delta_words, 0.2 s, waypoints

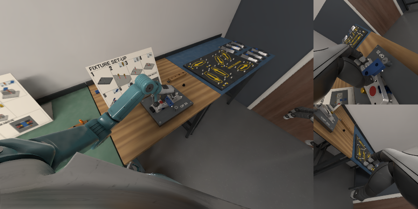R 499 336 162, 28 91 30, -22 -25 94, 77, tips 16 1 124, 24 93 125, 7 93 126. L 65 466 410, 9 99 15, -85 15 -51, 22, tips 15 -28 124, 23 -66 125, 7 -66 125. Base. Camera 574, 0 78 62, 100 0 0

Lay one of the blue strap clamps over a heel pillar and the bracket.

R right 0 tipaway 0 close 1t500500500i500500500m500500500 L right 28 up 4 away 6 tipnear 6 ccw 3 tipleft 3 close 15t502479494i499510497m499511496 B500500500
